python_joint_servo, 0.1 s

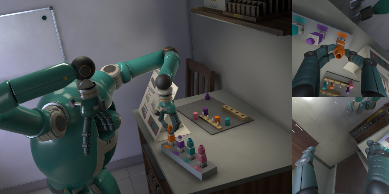R joints 30 125 19 119 135 -96 -47, 307 -314 346, 0 0 -100, 0 100 0, 126, tips 0 -75 146, 12 74 147, -12 74 147. L joints 98 71 -75 132 -87 83 -118, 361 166 119, 0 0 -100, -93 37 0, 16, tips 0 16 143, 12 -18 146, -12 -16 145. Torso joints 441. Base. Camera 861 -1082 832, -40 84 -37, 92 37 -14
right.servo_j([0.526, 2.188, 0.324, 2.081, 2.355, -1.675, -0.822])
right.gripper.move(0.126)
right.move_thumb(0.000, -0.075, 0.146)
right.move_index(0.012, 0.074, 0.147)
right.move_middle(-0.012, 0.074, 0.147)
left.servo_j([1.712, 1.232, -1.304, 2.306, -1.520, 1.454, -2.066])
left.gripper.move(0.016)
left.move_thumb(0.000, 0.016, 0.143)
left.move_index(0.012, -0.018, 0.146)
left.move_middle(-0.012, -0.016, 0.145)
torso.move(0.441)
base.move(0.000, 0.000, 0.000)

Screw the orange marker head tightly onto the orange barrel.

left.servo_j([1.696, 1.233, -1.290, 2.299, -1.516, 1.458, -2.567])
left.gripper.move(0.002)
left.move_thumb(0.000, -0.020, 0.118)
left.move_index(0.012, 0.017, 0.128)
left.move_middle(-0.012, 0.014, 0.129)
